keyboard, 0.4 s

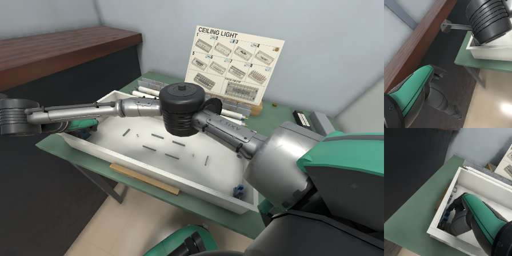R -367 386 318, -29 95 10, 31 0 95, 13, tips 17 28 124, 15 67 125, 7 45 63, -10 43 56, -22 42 51. L -443 285 93, 0 100 0, 52 0 -85, 96, tips 15 12 123, 21 -106 124, 4 -106 125, -13 -107 122, -28 -104 102. Base. Head -32 37. Camera 427, 7 72 69, 100 -10 0

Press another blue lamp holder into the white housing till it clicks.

R> w1 z11 thumb -1 -8 0 index 0 6 0 middle 0 -1 6 ring 0 -2 4 little 0 -1 3
